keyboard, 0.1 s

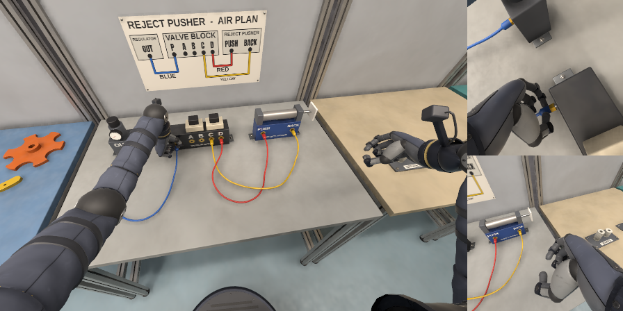R 350 393 340, -54 81 24, 51 9 86, 14, tips 17 27 106, 17 68 108, 6 43 74, -10 40 66, -21 39 60. L -233 593 542, 52 81 27, 81 -57 15, 2, tips 18 -34 106, 21 -58 108, 7 -45 62, -10 -43 55, -22 -42 51. Base. Head -5 49. Camera 630, 0 76 65, 100 0 0

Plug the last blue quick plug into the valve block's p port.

L> x2 thumb 0 -2 -1 index 1 2 -2
